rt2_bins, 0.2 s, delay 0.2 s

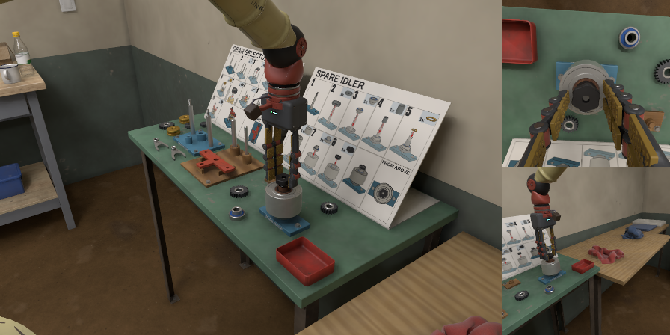R 734 -35 123, 0 0 -100, 29 96 -1, 47. Camera 67 -419 548, 72 51 -47, 56 -83 -3

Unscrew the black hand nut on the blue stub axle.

0 128 127 128 128 126 43 165
